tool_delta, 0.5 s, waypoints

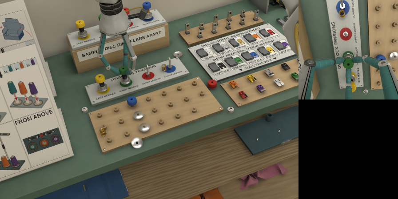R -139 674 822, 0 100 0, -26 0 -97, 21, tips 0 -17 199, 15 8 199, -14 9 199. Base. Camera 732, -6 70 71, 100 9 0

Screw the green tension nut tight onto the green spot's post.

R500500500500501644485t500510497i483493494m515490494 B500500500
